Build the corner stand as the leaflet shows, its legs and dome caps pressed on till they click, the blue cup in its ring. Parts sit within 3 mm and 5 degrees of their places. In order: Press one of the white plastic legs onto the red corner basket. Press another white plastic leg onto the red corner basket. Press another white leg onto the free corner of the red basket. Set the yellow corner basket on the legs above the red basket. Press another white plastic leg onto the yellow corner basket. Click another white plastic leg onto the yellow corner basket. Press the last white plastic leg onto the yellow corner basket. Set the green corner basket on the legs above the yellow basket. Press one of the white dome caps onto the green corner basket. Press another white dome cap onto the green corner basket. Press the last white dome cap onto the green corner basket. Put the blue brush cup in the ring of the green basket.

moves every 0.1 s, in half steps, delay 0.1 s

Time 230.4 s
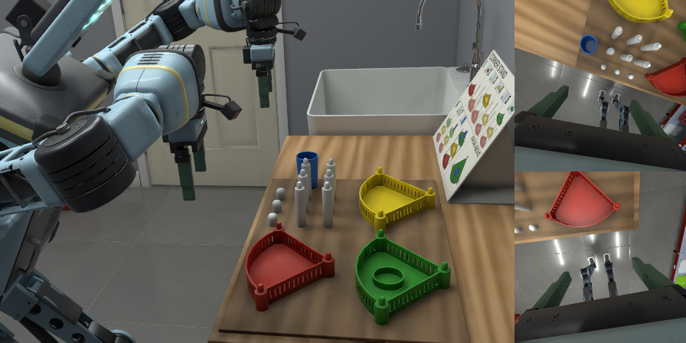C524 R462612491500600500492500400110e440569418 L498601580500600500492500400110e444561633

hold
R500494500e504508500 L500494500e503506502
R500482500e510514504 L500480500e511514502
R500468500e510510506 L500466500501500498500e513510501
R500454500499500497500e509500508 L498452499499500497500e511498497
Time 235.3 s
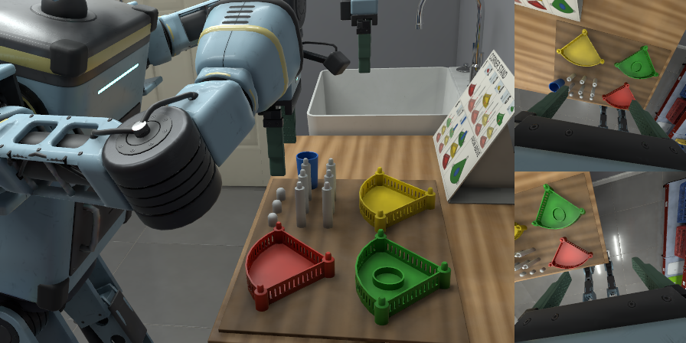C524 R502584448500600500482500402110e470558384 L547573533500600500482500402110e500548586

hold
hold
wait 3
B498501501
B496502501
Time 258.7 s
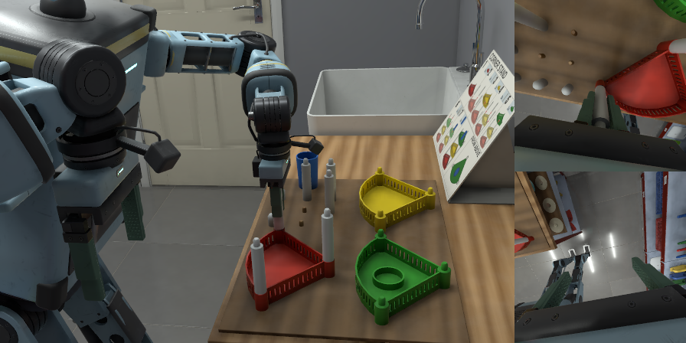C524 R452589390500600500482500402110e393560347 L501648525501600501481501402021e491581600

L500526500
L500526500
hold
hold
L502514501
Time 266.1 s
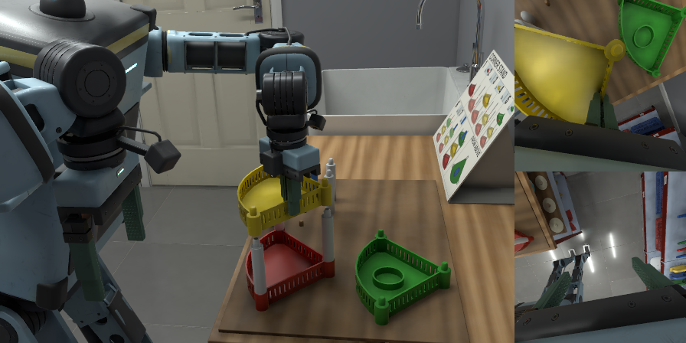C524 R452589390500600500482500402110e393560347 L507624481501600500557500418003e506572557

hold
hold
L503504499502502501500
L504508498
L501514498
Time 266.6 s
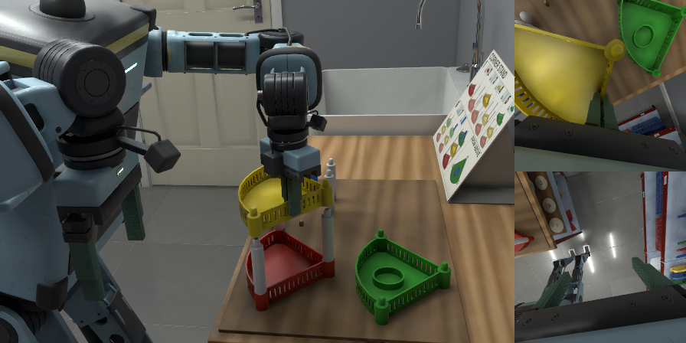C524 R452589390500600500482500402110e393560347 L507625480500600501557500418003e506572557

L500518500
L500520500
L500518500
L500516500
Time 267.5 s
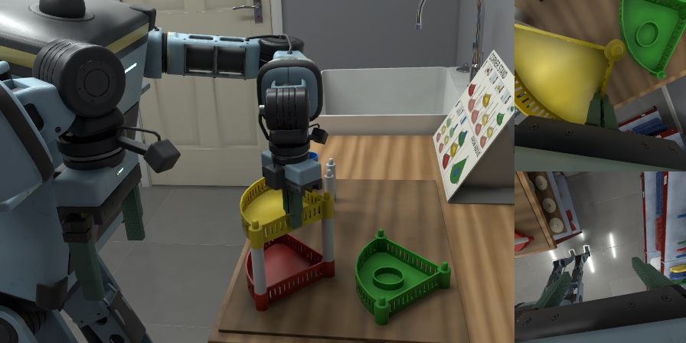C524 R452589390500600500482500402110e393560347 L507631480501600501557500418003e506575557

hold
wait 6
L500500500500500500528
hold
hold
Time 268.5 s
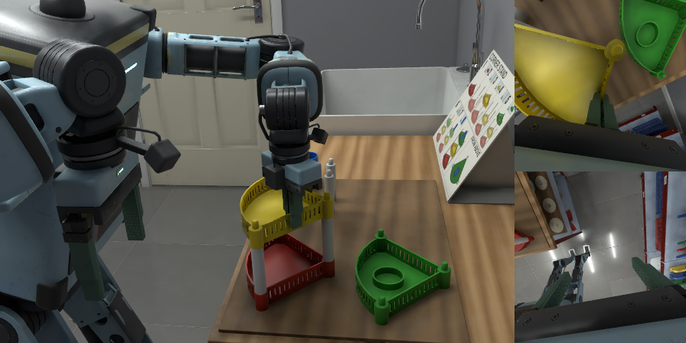C524 R452589390500600500482500402110e393560347 L507631480501600501557500418017e506575557

hold
hold
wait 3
L500476500
L501452506
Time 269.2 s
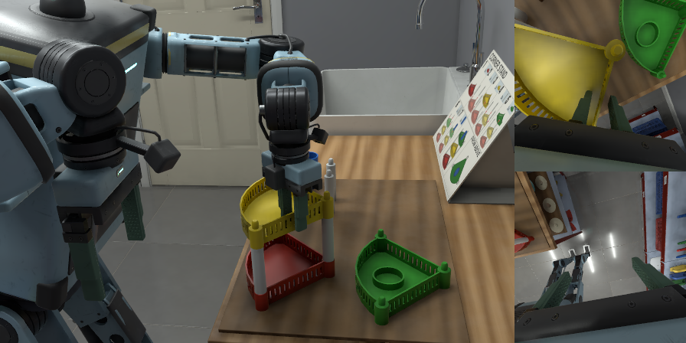C524 R452589390500600500482500402110e393560347 L507631480501600501557500418031e506575557

L507434526
L513436551
L524458574
L530490592502500501505
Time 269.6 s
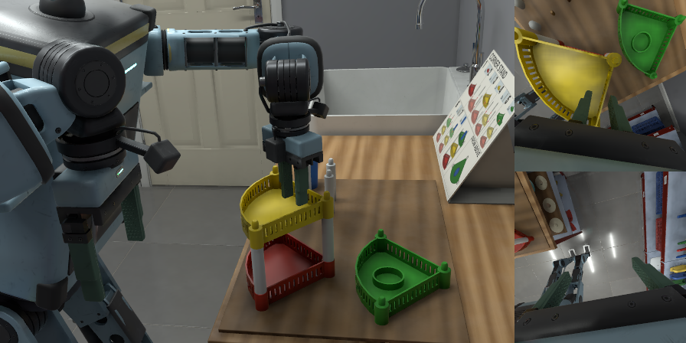C524 R452589390500600500482500402110e393560347 L509618486501600501557500418031e506568562

L533512598
L531522597500500500507
L532530596
L531532595500500500503
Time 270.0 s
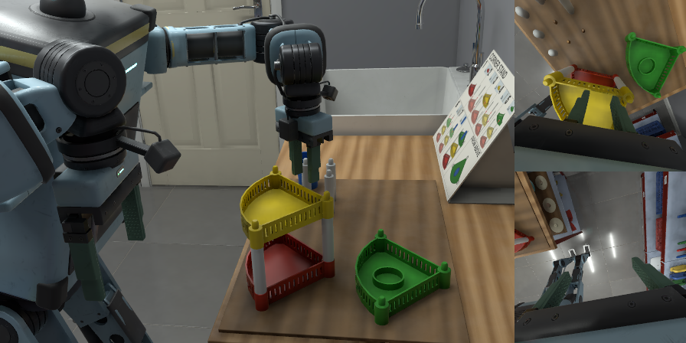C524 R452589390500600500482500402110e393560347 L515619506501600501557500418038e502569582

L531534595
L531532595500500500503
L531532595
L532532593e458500559
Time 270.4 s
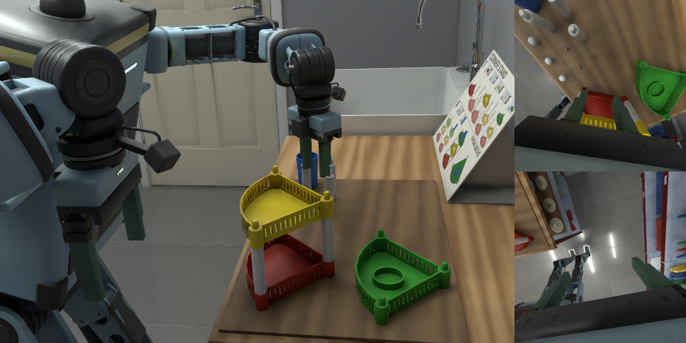C524 R452589390500600500482500402110e393560347 L523627530500600501557500418044e491572602

L531534595e460496553
L531532590
L526526575
L519518557
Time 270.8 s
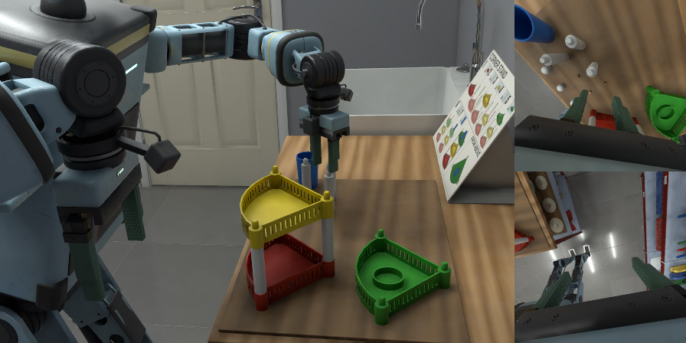C524 R452589390500600500482500402110e393560347 L528633548500600501557501418044e485572610

L510510530
hold
hold
hold
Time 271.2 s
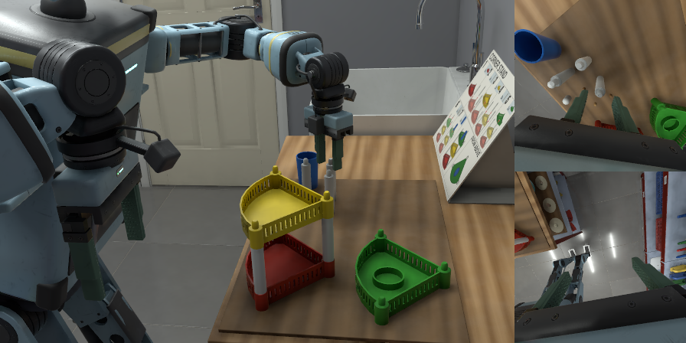C524 R452589390500600500482500402110e393560347 L531636556500600501557501418044e481572614

hold
hold
L500522500
L500548500
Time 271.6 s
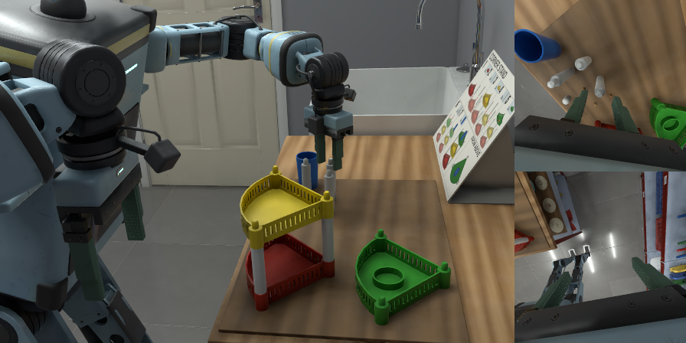C524 R452589390500600500482500402110e393560347 L531637555500600501557501418044e481573613

L500572500
L500582500
L500574500
L500554500
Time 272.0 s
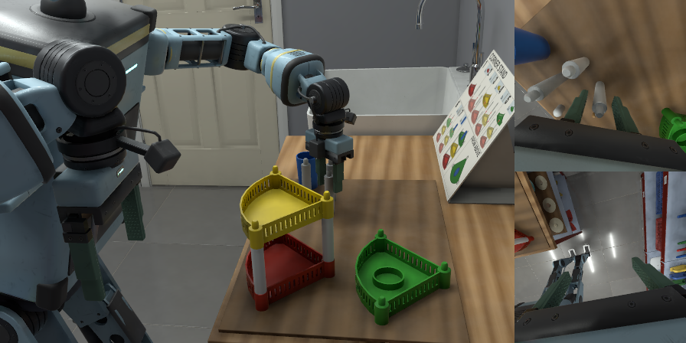C524 R452589390500600500482500402110e393560347 L531652556500600501557501418044e482578612

L499528502
hold
hold
L500500500500500500460
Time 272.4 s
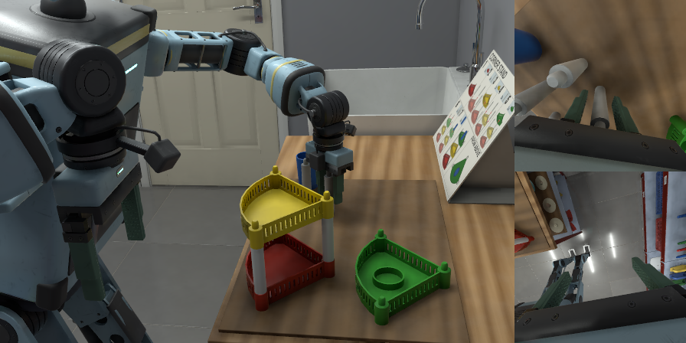C524 R452589390500600500482500402110e393560347 L531657556500600501557501417044e482581611

L501500498500500500460
L501500498500500500460
L500500500500500500473
hold
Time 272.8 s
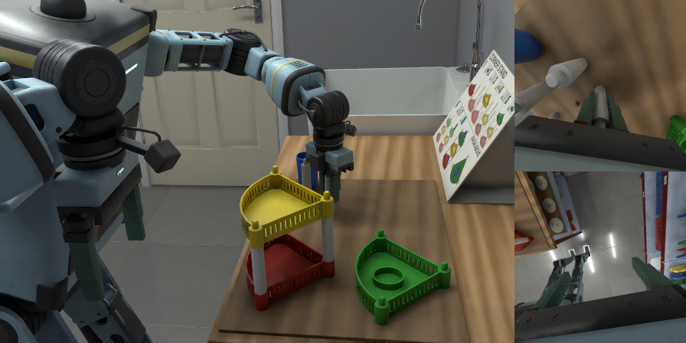C524 R452589390500600500482500402110e393560347 L531657556500600501557501417021e482581611

hold
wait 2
L498470499
L499438497
L497410493
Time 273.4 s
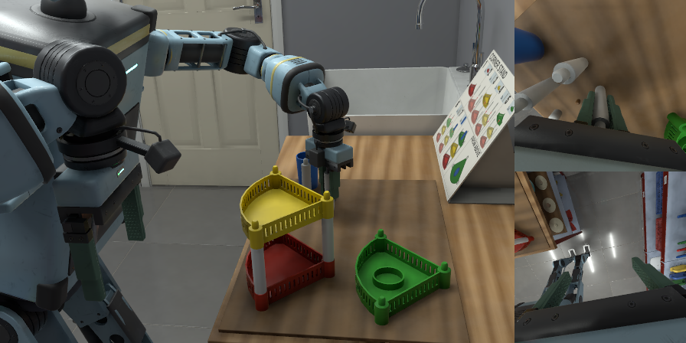C524 R452589390500600500482500402110e393560347 L531653555501600501557501417021e482580611

L493396489e500458507
L489392476e507456500
L483398463
L475410446
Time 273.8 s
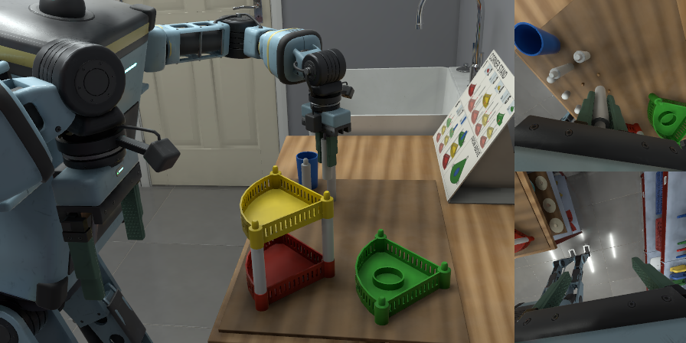C524 R452589390500600500482500402110e393560347 L529631552501600501557500418021e482572613

L468418430
L461440419
L456458409
L453476402
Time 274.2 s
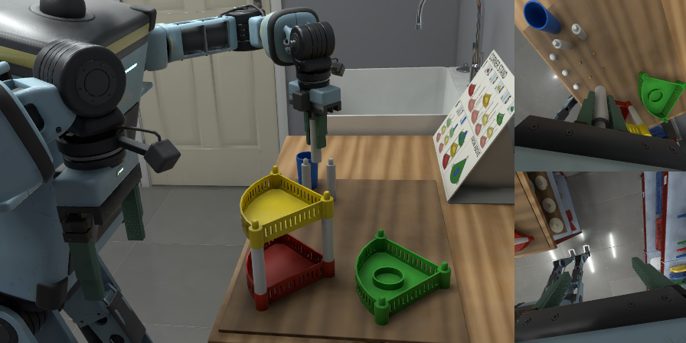C524 R452589390500600500482500402110e393560347 L522615536501600501557500418021e488567606

L452486399e546490427
L452492399e544490422
L451494401e541494415
L451496401e537498407
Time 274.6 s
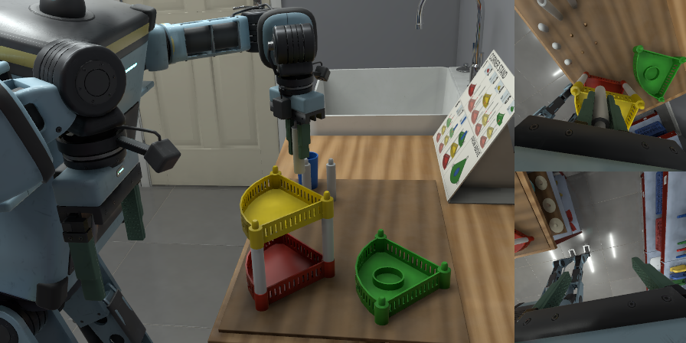C524 R452589390500600500482500402110e393560347 L511612513501600501557501418021e498565591

L452492399500502500500
L451492397
L452494399
L452492399
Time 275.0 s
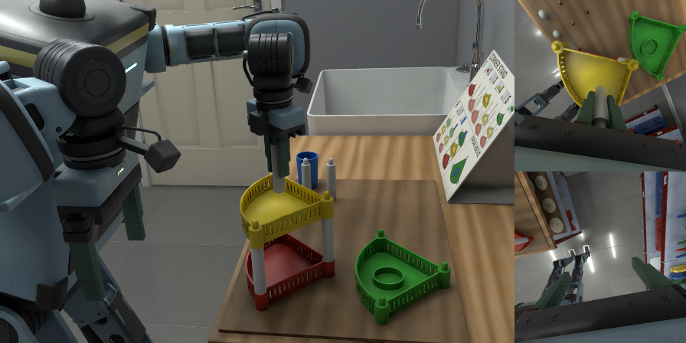C524 R452589390500600500482500402110e393560347 L501611491501600502556501417021e505564569

L453494402
L461494419
L472496440
L485498467
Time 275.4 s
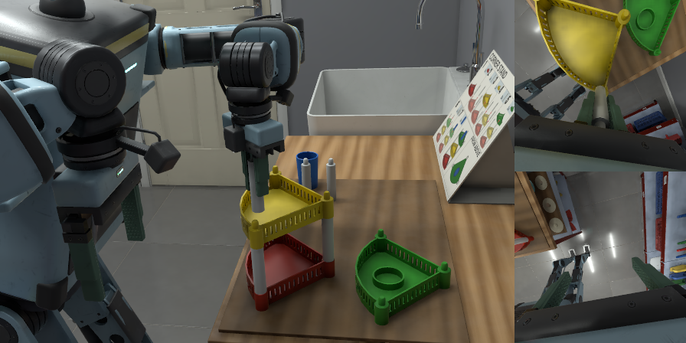C524 R452589390500600500482500402110e393560347 L491609472501600501556501417021e507563548

hold
hold
hold
hold
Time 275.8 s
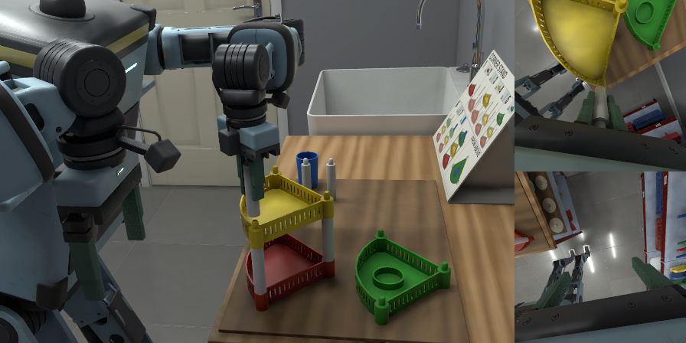C524 R452589390500600500482500402110e393560347 L490609469500600501556500417021e506563543

hold
L502504497500498500500
L503510495
L502516497
L501518498
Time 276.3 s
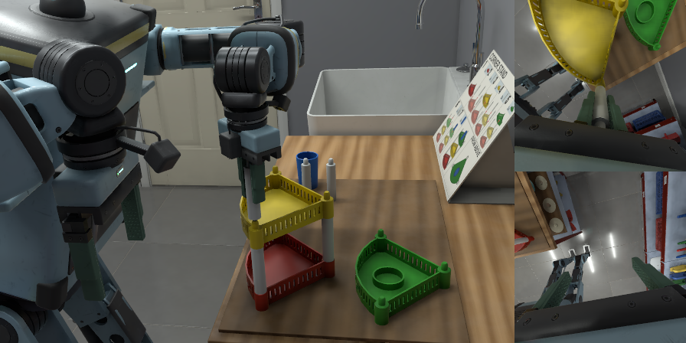C524 R452589390500600500482500402110e393560347 L491611468500600501557501418021e506563543

L500520500
L499522502
L500520500
L500518500
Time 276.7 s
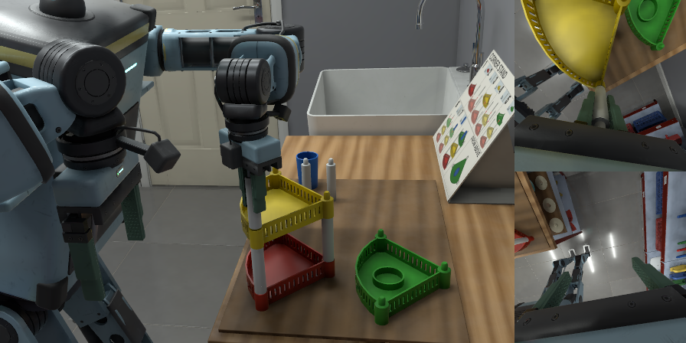C524 R452589390500600500482500402110e393560347 L490615468500600501557501418021e506566543

L500522500
L500526500
L500526500502500501500
L502526501
hold
